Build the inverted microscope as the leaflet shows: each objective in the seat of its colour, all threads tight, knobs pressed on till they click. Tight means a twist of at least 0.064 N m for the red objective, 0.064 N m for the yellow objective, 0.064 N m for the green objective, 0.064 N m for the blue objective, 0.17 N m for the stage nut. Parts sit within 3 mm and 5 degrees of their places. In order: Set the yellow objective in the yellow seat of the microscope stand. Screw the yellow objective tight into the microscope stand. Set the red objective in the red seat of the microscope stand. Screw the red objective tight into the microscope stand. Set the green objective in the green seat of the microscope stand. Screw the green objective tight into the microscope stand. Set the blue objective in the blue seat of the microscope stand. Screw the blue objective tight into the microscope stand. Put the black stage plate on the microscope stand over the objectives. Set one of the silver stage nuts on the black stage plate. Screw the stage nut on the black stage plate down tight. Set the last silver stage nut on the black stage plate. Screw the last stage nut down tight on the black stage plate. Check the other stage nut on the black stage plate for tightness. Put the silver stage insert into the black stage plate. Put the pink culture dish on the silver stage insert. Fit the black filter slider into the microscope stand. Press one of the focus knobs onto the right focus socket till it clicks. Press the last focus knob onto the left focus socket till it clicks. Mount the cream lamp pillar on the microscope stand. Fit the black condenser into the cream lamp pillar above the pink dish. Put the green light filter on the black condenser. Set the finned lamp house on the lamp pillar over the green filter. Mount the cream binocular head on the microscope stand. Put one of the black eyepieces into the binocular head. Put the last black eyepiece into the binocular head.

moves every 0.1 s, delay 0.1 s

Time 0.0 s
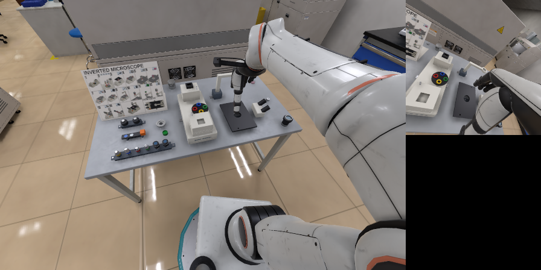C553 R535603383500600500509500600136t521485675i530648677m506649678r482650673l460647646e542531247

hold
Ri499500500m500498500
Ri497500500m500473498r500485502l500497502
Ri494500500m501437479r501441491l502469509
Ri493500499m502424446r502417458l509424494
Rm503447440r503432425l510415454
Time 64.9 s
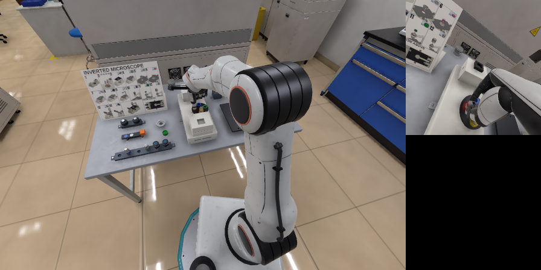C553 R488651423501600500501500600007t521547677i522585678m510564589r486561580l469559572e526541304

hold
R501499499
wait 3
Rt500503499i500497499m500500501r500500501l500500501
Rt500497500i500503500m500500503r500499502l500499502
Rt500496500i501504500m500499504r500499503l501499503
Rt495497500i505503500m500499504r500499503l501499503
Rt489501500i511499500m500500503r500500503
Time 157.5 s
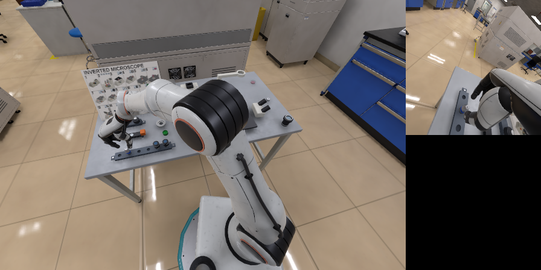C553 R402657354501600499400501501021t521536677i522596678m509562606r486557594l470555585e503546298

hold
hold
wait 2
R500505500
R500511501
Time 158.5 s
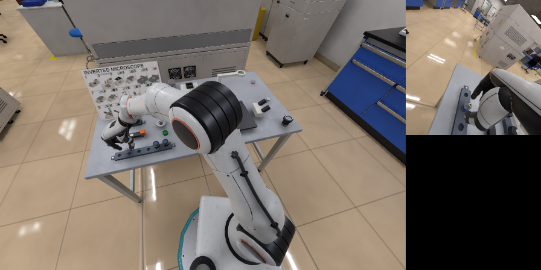C553 R402663355501600499400501501021t521536677i522596678m509562606r486557594l470555585e501549300

R501505499
hold
hold
Rt501504500i500498500
Rt501506500i500496500
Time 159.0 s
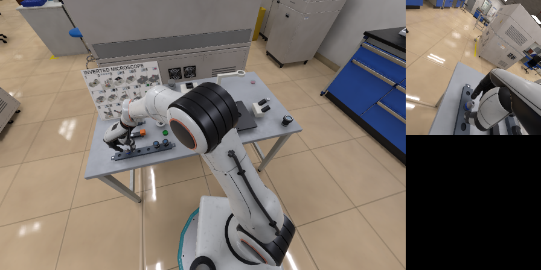C553 R401667355501600499400501501021t521537677i522596678m509562606r486557594l470555585e500549301

Rt500506500i500496500
Rt500505500i500496500
Rt500504500i500496500
Rt500504500i500496500
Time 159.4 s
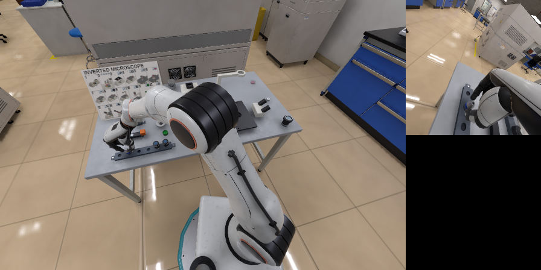C553 R401667355501600499400501501012t522544677i522592678m509562606r486557594l470555585e500549301

Rt500499500i500495500
Ri500495500
Ri500495500
Rt500503499i500498499
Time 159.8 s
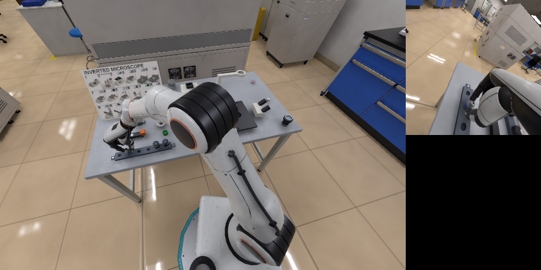C553 R401666355501600499400501501009t521543677i522586678m509562606r486557594l470555585e500549301

Rt500509498i501493498m500500497r500501497l500501498
Rt501515496i502489496m500499495r500500496l501501496
Rt501515496i502487496m500499495r500500496
Rt501515496i502486495m500500495r500500496l501501496
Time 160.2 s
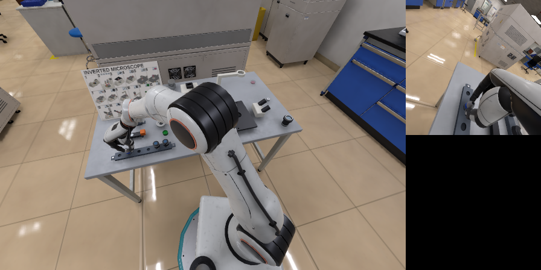C553 R402667355501600499400501501006t521546676i522585678m509562602r486557591l470556582e500549301

Rm500500495r500500496l501501497
Ri502487496m500500496r500500496l501501497
Rm500500496r499501496l500501497
R501498500m500500496r499501496l500500497
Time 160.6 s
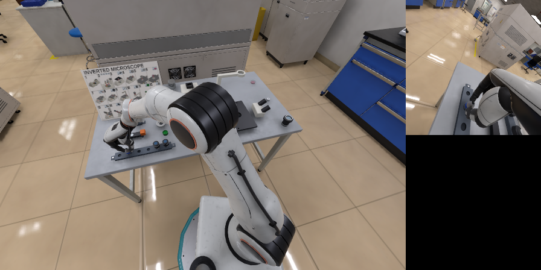C553 R402667355501600499400501501006t521546676i522584678m509562596r486557586l471557578e500549301

R501491500m500500496r500501496l500501497
R503483502m500500496r500501497l500501497
R511475508500501500500
R521472516500503500500m500501497r499502498l500501498
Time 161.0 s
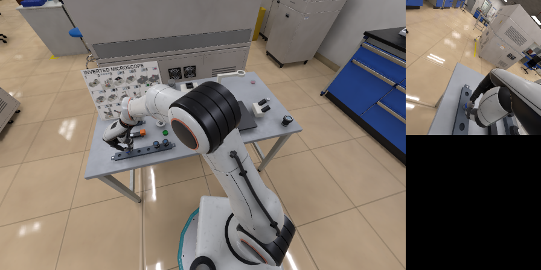C553 R402662356500600500400500501006t521546676i522585678m509562591r486558581l469559574e503547300

R532469526500508500500
R540469533500512499500
R544470536499518499500m500501499r500502499
R545472537499522499500
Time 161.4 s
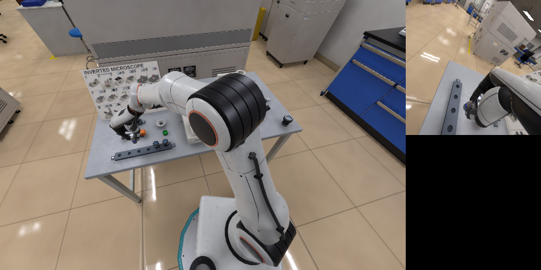C553 R414651366500600500401500512006t521546676i522585678m510563589r486560580l469560572e511543298

R546475537500525499500
R547476538501527499500
R547478538501528499500
R546480538501528499500
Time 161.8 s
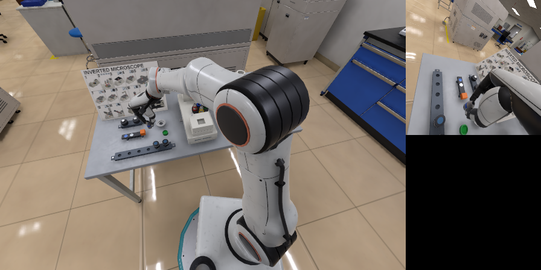C553 R436639384499600498414500552007t521546676i522585678m510564589r486561579l469560572e523537293

R547481539501528498500
R548482539501527498500
R548485539501527498500
R548488540501528498500
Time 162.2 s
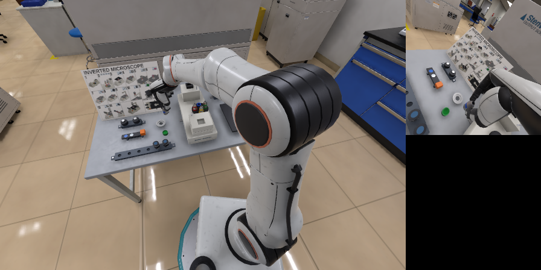C553 R456632401499600498442501582007t521546676i522585678m510564589r486561579l469560572e527536292

R549490541501528498500
R549495540501526498500
R549501540501524498500
R547508539501521498500
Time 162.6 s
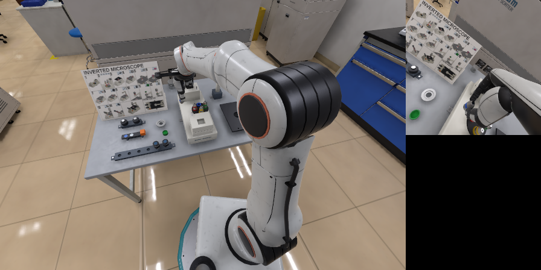C553 R477629419499600498479502598007t521546676i522585678m510564589r486561579l469560572e528538298

R540517533501515498500
R532524525502510498500
R521527516502506499500
R511526508
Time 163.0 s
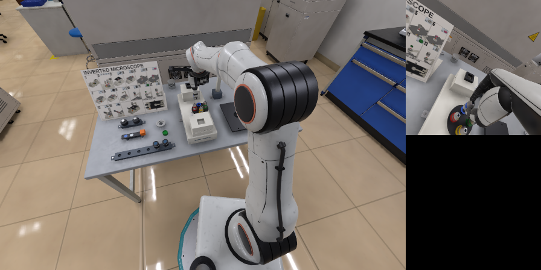C553 R492637432499600498500502600007t521546676i522585678m510564589r486561579l469560572e528542307

R505520503501501499500
R502512500
R500506499
R500503499
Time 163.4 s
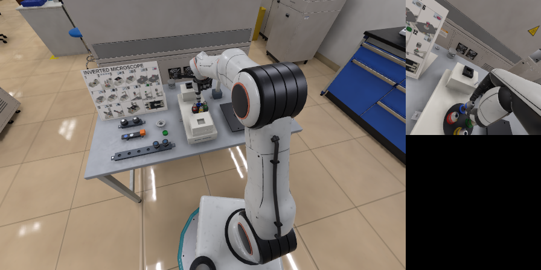C553 R494645433500600498501502600007t521546676i522585678m510564589r486561579l469560572e528543309

R501501499
hold
hold
hold
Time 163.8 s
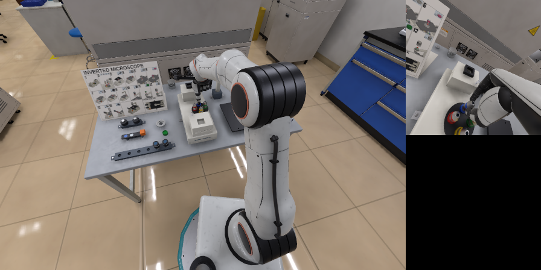C553 R494646433500600499501501600007t521546676i522585678m510564589r486561579l469560572e527544309

hold
R501500499t502514496
R501502499501500500500
R501503499501500501500
R501503498501500501500
R502503499
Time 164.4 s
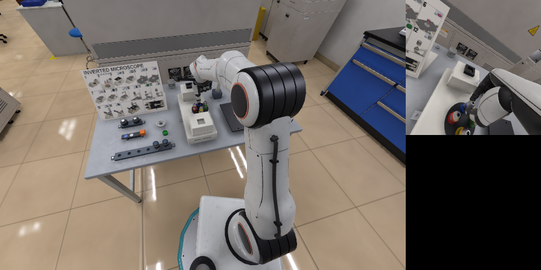C553 R494647433500600500501500600007t522546676i522585678m510564589r486561579l469560572e527544309

R501503499
R501503499
R501502499
R501499499
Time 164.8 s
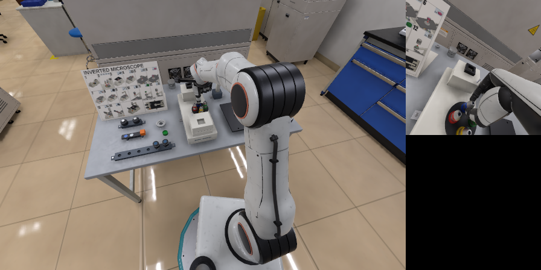C553 R494649433499600500501500600007t522546676i522585678m510564589r486561579l469560572e527544310

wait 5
Rt500504499i500496499m500500501r500500501l500500501
Rt500498500i500502500m500500502r500499502l500499502
Rt500495500i501505500m500499504r500499503l501499503
Rt496497500i505503500m500499504r500499503
Rt489501500i510500500m500500503r500500503l501500502
Rt485506500i514495500m500500503r500500502l500500502
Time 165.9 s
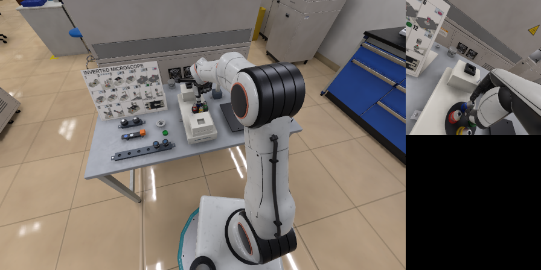C553 R494649433500600500501500600013t519542676i526589678m510563593r486560583l469559575e527544310

Rt486508500i512492500r500500502
Rt494508500i506493500m500500502l501499502
Rt500507499i499493499r500499502
Rt504507499i496494499m500500501
